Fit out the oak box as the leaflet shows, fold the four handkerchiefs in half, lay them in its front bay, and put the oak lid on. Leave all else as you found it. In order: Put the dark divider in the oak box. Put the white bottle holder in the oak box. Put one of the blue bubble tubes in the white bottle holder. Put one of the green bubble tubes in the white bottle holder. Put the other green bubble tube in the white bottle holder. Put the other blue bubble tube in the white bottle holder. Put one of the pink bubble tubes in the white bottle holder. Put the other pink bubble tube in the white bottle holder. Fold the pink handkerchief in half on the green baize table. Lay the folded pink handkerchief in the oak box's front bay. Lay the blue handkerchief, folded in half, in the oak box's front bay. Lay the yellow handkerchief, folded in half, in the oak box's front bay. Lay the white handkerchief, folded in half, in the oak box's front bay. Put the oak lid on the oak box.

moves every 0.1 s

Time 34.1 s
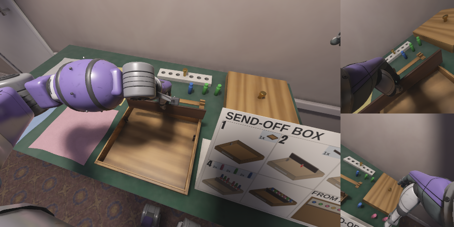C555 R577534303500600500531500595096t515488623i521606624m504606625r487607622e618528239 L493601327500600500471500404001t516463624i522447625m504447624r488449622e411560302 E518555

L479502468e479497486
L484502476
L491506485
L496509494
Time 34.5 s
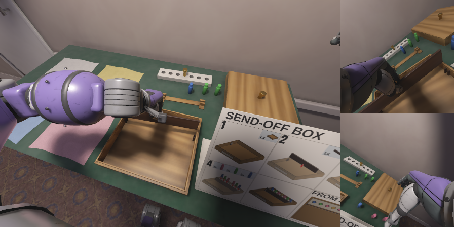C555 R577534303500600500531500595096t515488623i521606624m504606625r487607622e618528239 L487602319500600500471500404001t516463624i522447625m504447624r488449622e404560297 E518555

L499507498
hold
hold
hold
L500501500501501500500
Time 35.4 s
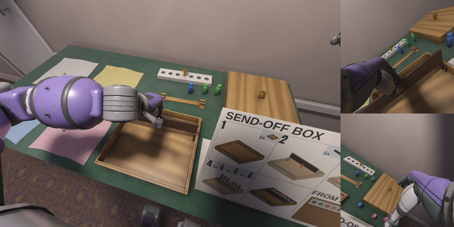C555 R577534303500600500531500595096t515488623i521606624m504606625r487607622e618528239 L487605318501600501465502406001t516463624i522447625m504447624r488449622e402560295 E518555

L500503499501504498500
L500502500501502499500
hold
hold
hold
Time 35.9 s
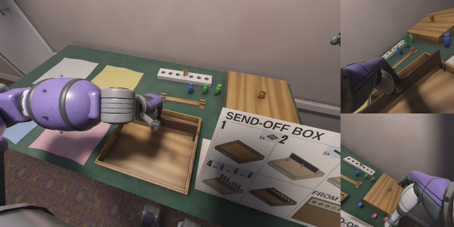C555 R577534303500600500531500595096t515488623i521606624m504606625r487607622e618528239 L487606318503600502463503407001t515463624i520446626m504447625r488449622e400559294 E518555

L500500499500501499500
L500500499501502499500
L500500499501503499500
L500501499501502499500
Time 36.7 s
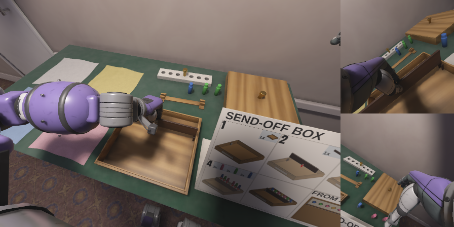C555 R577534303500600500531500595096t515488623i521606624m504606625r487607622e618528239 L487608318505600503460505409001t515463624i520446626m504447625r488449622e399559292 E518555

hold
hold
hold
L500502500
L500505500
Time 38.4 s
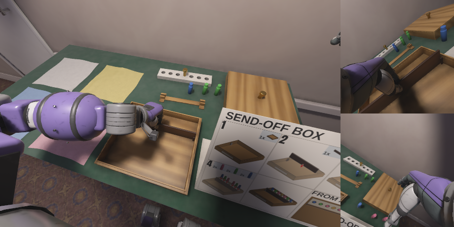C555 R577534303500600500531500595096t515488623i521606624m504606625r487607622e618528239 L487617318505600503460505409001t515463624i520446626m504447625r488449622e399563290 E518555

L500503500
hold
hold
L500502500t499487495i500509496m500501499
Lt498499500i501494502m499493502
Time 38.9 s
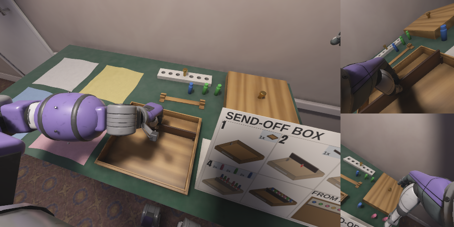C555 R577534303500600500531500595096t515488623i521606624m504606625r487607622e618528239 L487617318505600504460505409001t515463624i521446625m504447625r488450622e399563290 E518555

Lt498521503i502478504m500477504r502514482
Lt499535502i503455500m501457502r503515462
Lt500542498i502456497m502457499r502510453
Lt502530496i501471495m502473497r501502463
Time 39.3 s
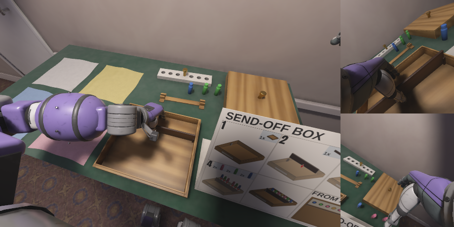C555 R577534303500600500531500595096t515488623i521606624m504606625r487607622e618528239 L487618318505600503460505409072t514494627i524406627m505408628r490464586e399563290 E518555

Lt501518496i500488497m501486497r500496481
hold
Lr500499496
Lt500499500m500500499
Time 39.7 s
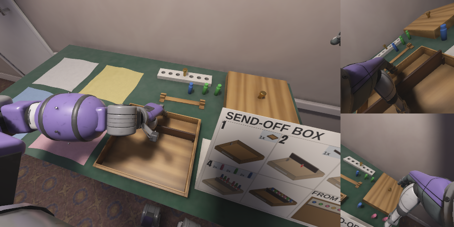C555 R577534303500600500531500595096t515488623i521606624m504606625r487607622e618528239 L487618318505600503460505409096t515512623i524394624m506394625r490460567e399563290 E518555

L500496500t500489501i500506501m500506500
L500489500t500483501i500511501m500511500
L500481501t500485501i500512500m500513500e500490506
L500475501t500486500i500511500m500512500
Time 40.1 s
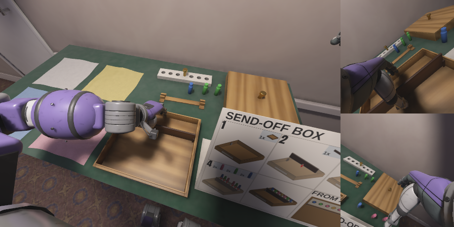C555 R577534303500600500531500595096t515488623i521606624m504606625r487607622e618528239 L487613318505600504460505409077t515497624i523405625m506405625r490460566e399561291 E518555

L503473509500499501500t500486500i500512500m500512500
L508474520t500494500i500513500m500512500
L513482532499498501500t500495500i500512500m500512500
L516491540499497501500t500497500i500505500m500505500
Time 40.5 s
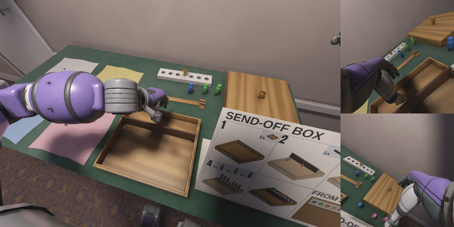C555 R577534303500600500531500595096t515488623i521606624m504606625r487607622e618528239 L490603326504600503461504408051t515486624i523420625m506420625r490460566e403559296 E518555

L518497544499497501500i500503500m500504500e524502519
L518499544500497500500t500499500e524501518
L517499543500497500500t500494499i500505499m500505499r500500499
L517499543500497501500t500499500i500501500m500501500r499500500
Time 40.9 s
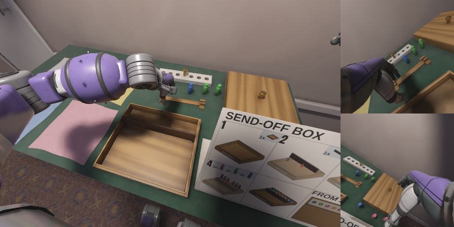C555 R577534303500600500531500595096t515488623i521606624m504606625r487607622e618528239 L497603344503600502466503406043t515482624i523424625m506424625r490460566e413560304 E518555

L517498543500497501500t500493500i500503500m500503500r500500499
L517498544500497501500t500502501i500498501m501498501r500500501
L517499543500497500500e530496514
L517499544500497500500t500504500i500498500m500498500
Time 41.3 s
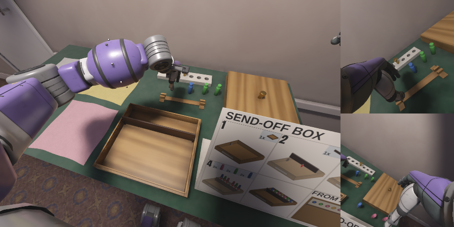C555 R577534303500600500531500595096t515488623i521606624m504606625r487607622e618528239 L505602362501600501469501405041t515481625i523424626m507424626r490460566e426560311 E518555

L517498544500497501500
L517499543500497501500
L517499544
L516501543501497501500
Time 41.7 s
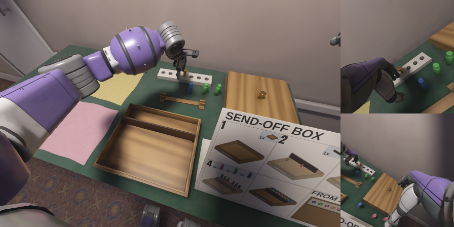C555 R577535303500600500531500595096t515488623i521606624m504606625r487607622e618528239 L512602381500600499473499404044t515483624i524424625m506424625r490460566e442557316 E518555

L516504543
L514509539501499500500
L511512534501499500500
L509513528
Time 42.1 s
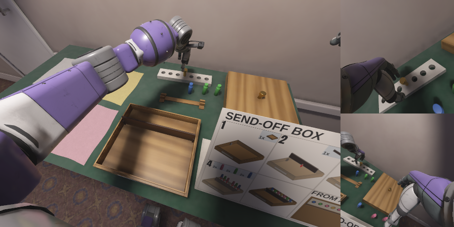C555 R577534303500600500531500595096t515488623i521606624m504606625r487607622e618528239 L517604396500600499475499403044t515483624i524424625m506424625r490460566e462553317 E518555

L507510521501500500500
L504508514
L502506507
hold
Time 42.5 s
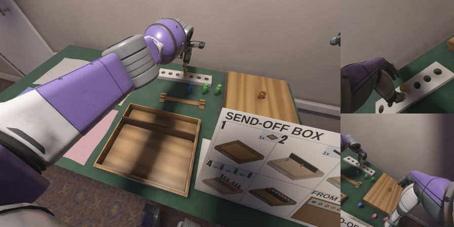C555 R577535303500600500531500595096t515488623i521606624m504606625r487607622e618528239 L520608403500600499475499403044t515483624i524424625m506424625r490460566e480547315 E518555

hold
hold
L499500501
hold
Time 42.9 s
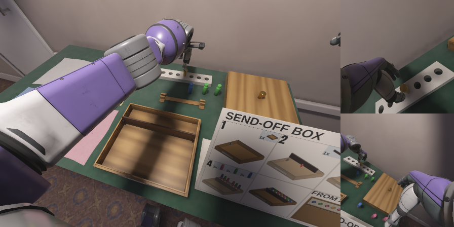C555 R577534303500600500531500595096t515488623i521606624m504606625r487607622e618528239 L520608404500600500475500403044t515483624i524424625m506424625r490460566e481546314 E518555

R500501500 L500501500e500502501
R500507501e500511505 L501509499e494513502
R500515501499500500500e499521508 L500518499e489528504
R500519501e500524508 L500520500e489535504
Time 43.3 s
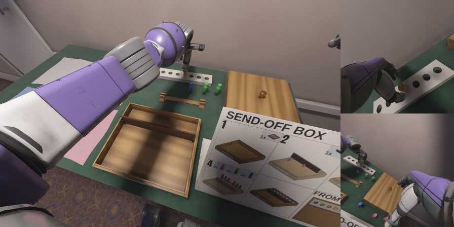C555 R577535302500600500531500595096t515488623i521606624m504606625r487607622e618531240 L520610403500600500475499403044t515483624i524424625m506424625r490460566e479550314 E518555

R500513500500500500500e500519506 L500512502e492533502
R500504499501500500500e500510504 L500501502e498520500
R500499499
hold
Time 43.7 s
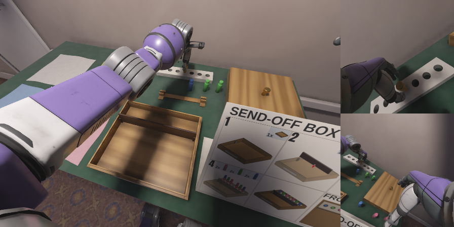C555 R576533301500600500531500595096t515488623i521606624m504606625r487607622e617530240 L519607402500600500476500403044t515483624i524424625m506424625r490460566e476554313 E518555

hold
R500501500
Lt500497500i500502500m500502500
Lt500494500i500505500m500505500
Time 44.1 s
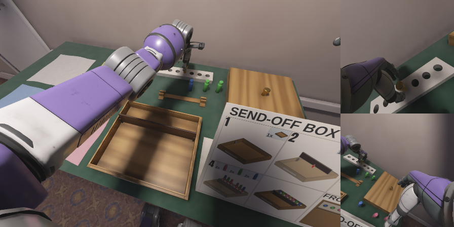C555 R576534301500600500531500595096t515488623i521606624m504606625r487607622e617530240 L519608402500600500475500403042t515481624i523425625m506425625r490460566e476554313 E518555

hold
Lt500496500i500505500m500505500
Lt500496500i500505500m500505500
Li500505500m500505500
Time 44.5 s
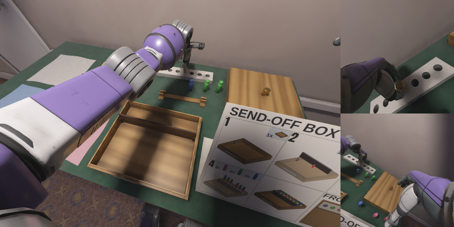C555 R576534301500600500531500595096t515488623i521606624m504606625r487607622e617530240 L519608402500600500475500403029t515476624i523431625m506431625r490460566e476554313 E518555

Lt500496500i500505500m500505500
Lt500496500i500505500m500505500
Lt500496500i500505500m500505500
Lt500501500i500505500m500505500
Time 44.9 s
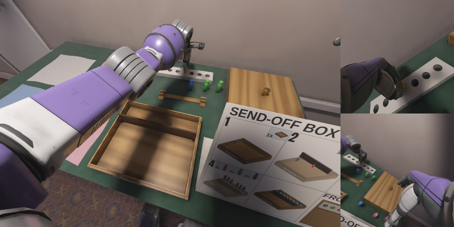C555 R576534301500600500531500595096t515488623i521606624m504606625r487607622e617530240 L519608402500600500475500403021t515473625i524437626m506438625r490460566e476554313 E518555

Li500505500m500505500
Li500500499m500505500
Lt500495499i500503499m500501499
Lt501485497i499506498m500504498r500499498
Lt501481495i499509498m500506497r500500497
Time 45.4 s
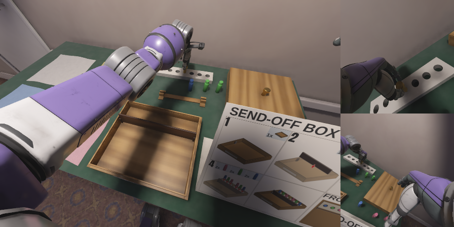C555 R576534301500600500531500595096t515488623i521606624m504606625r487607622e617530240 L519608402500600500475500403018t515473624i524439625m506440625r490460566e476554313 E518555

Lm500507497r500500497
Li498509497r500500497
Lm500507497r500500497
L500501500r500500497
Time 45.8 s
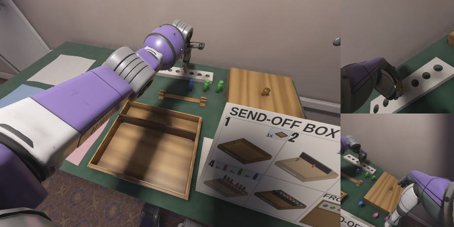C555 R576534301500600500531500595096t515488623i521606624m504606625r487607622e617530240 L519608402500600500475500403017t515472624i524439625m506441625r490460562e476554313 E518555

hold
Lt502483495r500499497
hold
L500502499
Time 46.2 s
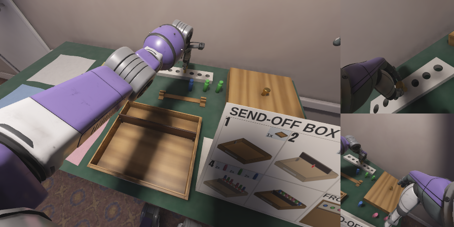C555 R576534301500600500531500595096t515488623i521606624m504606625r487607622e617530240 L519608402500600500475500403017t515472624i524439625m507441625r490459558e476554313 E518555

Lr500499498
Lt502482495m499508496
Lt502480494i498511497m499509496
Lt503478493i498512496m499510495r500499499
L500502500t503476492
L500503500
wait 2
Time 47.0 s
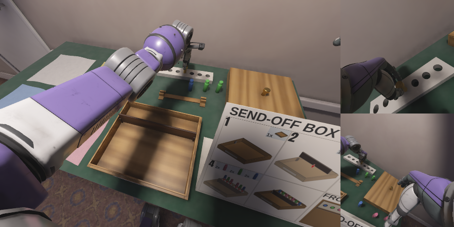C555 R576534301500600500531500595096t515488623i521606624m504606625r487607622e617530240 L519608402500600500475500403016t515472624i524439626m506441625r490457556e476554313 E518555

hold
L499504500t501487497i499507498m500505498
Lt500499500i500501500m500501500
L499505499t500501500i500499500m500499500
Lt500501500i500498500m500498500
L499504500t500501500i500498500m500497500
Lt500502500i499498500m500497500
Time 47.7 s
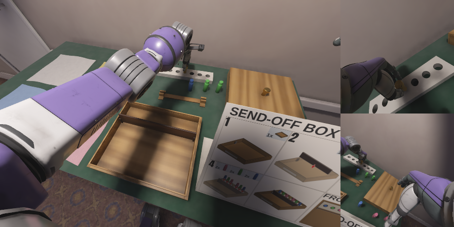C555 R576534301500600500531500595096t515488623i521606624m504606625r487607622e617530240 L519609401500600500475500403021t515474625i524436626m506439625r490457556e476554313 E518555

Lt500504500i499497500m500496500
hold
Lt501500500i500497500m500496500r500501502
Lt500498499r500501505
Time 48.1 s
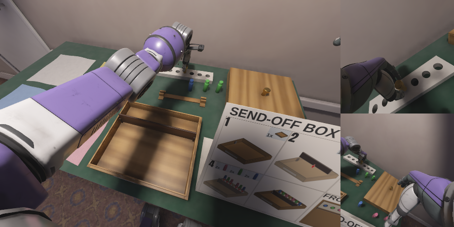C555 R576534301500600500531500595096t515488623i521606624m504606625r487607622e617530240 L519609402500600500475500403028t515477625i523433626m506435625r490457556e476554313 E518555

Lt500495500i500505500m501502501r500503510
Lt500494500i500507499m501504500r500502508
Li500507499m500505500
Lt501500500i500502500m500506500
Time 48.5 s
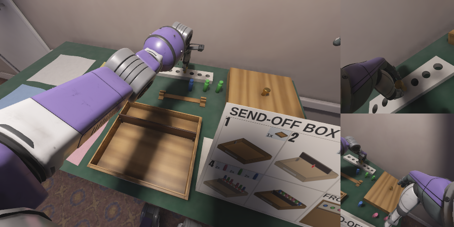C555 R576534301500600500531500595096t515488623i521606624m504606625r487607622e617530240 L519609402500600500475500403021t515474625i524437626m506437625r490460566e476554313 E518555

Lt500501500
Lm500505500
Lt501492499i500504499m500502499
Lt501483496i499508497m500505497r500499498
Lt502480494i499509496m500506496r500500497
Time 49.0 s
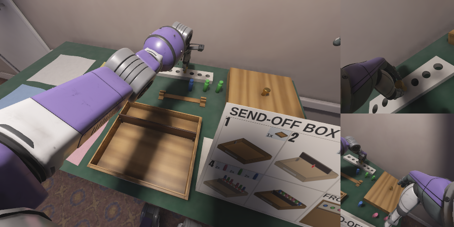C555 R576534301500600500531500595096t515488623i521606624m504606625r487607622e617530240 L519609402500600500475500403018t515473625i524438626m507441625r490459565e476554313 E518555

Li498509497
Lt502481495i498511497m499508497r500500497
Lr500500497
Lt502481495
